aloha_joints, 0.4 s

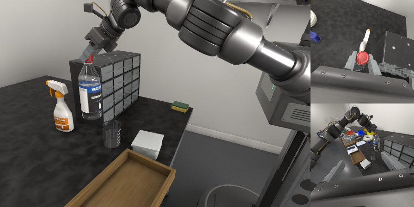R joints 104 43 -55 140 -53 -11 -44, 421 -36 454, 42 87 -25, 90 -43 0, 110. L joints 111 30 -89 58 -73 -13 -60, 783 339 352, 68 6 -73, 8 -100 0, 33. Torso joints 671. Camera 355 843 483, 28 -86 -42, -93 -35 8
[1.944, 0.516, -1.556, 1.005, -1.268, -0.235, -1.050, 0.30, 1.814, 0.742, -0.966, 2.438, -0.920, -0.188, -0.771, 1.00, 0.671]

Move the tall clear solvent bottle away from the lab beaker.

[2.072, 0.536, -1.693, 1.405, -1.287, -0.180, -0.709, 0.01, 1.556, 0.614, -1.073, 2.379, -0.870, -0.490, -1.020, 1.00, 0.672]
